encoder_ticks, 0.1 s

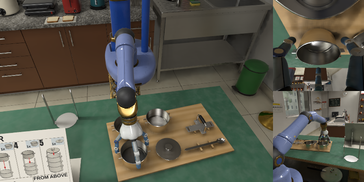R joints 9 56 1 52 6 53 -75, 755 -81 55, 34 4 -94, 42 89 18, 134, tips 0 -75 147, 65 37 147, -65 37 147. Torso joints 496. Base. Camera 1197 -156 800, -73 14 -67, 19 98 0
2148,2680,2055,2645,2113,2651,1199,134,0,-75,147,65,37,147,-65,37,147,496,0,0,2048

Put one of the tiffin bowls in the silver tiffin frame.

2148,2685,2056,2662,2113,2626,1197,134,0,-75,147,65,37,147,-65,38,147,496,0,0,2048
